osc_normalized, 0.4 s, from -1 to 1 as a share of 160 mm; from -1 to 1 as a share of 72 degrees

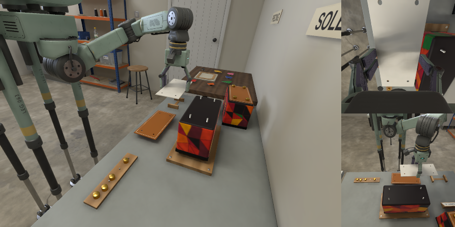R 644 131 976, 0 1 -100, 100 -5 0, 93. Base. Camera 804 -490 1209, -23 84 -49, 95 30 6

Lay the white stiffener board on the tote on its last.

[0.087, -0.429, 0.084, -0.001, -0.001, -0.007, -0.46, 0.000, 0.000, 0.000]
